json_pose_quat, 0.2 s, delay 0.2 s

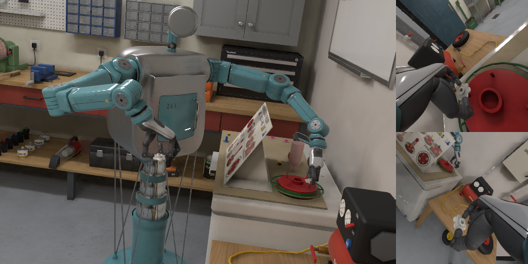R 471 -357 226, 0 0 -100, 59 81 0, 19, tips 17 22 106, 17 69 108, 7 43 68. L 615 282 65, 0 -1 -100, -67 74 0, 21, tips 16 -21 107, 17 -72 108, 6 -44 68. Base. Camera 1366 -1091 682, -68 67 -29, 67 73 10
{"right": {"position": [0.471, -0.357, 0.226], "rotation": [0.001, 0.312, 0.950, -0.001], "gripper": 0.019, "thumb": [0.017, 0.022, 0.106], "index": [0.017, 0.069, 0.108], "middle": [0.007, 0.043, 0.068]}, "left": {"position": [0.615, 0.282, 0.065], "rotation": [0.001, 0.361, -0.932, 0.003], "gripper": 0.021, "thumb": [0.016, -0.021, 0.107], "index": [0.017, -0.072, 0.108], "middle": [0.006, -0.044, 0.068]}, "base": [0.000, 0.000, 0.000]}

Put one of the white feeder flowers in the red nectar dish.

{"right": {"position": [0.471, -0.357, 0.227], "gripper": 0.017, "thumb": [0.016, 0.023, 0.105], "index": [0.018, 0.067, 0.107], "middle": [0.007, 0.044, 0.068]}, "left": {"position": [0.615, 0.287, 0.056], "rotation": [0.003, 0.357, -0.934, -0.001], "gripper": 0.018, "thumb": [0.016, -0.023, 0.106], "index": [0.017, -0.069, 0.107]}}
